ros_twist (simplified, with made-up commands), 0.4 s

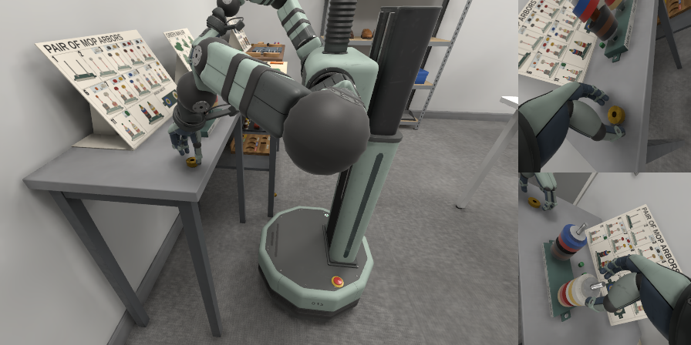R 443 -56 987, 0 0 -100, 81 58 0, 48, tips 13 10 104, 20 70 105, 5 70 105, -8 34 55. L 403 259 850, 0 1 -100, -77 64 1, 53, tips 13 -6 104, 19 -72 105, 5 -73 105, -8 -34 55. Base. Camera 177 740 1150, 9 -81 -57, -99 -11 0

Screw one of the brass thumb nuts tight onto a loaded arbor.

right_twist: {linear: {x: 0.000, y: 0.000, z: 0.000}, angular: {x: 0.00, y: 0.00, z: 0.00}}
right_gripper: {position: 0.047}
right_thumb: {thumb_x: 0.000, thumb_y: 0.000, thumb_z: 0.000}
right_index: {index_x: 0.000, index_y: 0.000, index_z: 0.000}
right_middle: {middle_x: 0.000, middle_y: 0.000, middle_z: 0.000}
right_ring: {ring_x: 0.000, ring_y: 0.000, ring_z: 0.000}
left_twist: {linear: {x: 0.002, y: -0.001, z: -0.031}, angular: {x: 0.00, y: 0.00, z: 0.00}}
left_gripper: {position: 0.025}
left_thumb: {thumb_x: 0.000, thumb_y: -0.026, thumb_z: 0.000}
left_index: {index_x: 0.001, index_y: 0.028, index_z: 0.000}
left_middle: {middle_x: 0.000, middle_y: 0.026, middle_z: 0.000}
left_ring: {ring_x: 0.000, ring_y: 0.000, ring_z: 0.000}
cmd_vel: {linear: {x: 0.000, y: 0.000}, angular: {z: 0.000}}
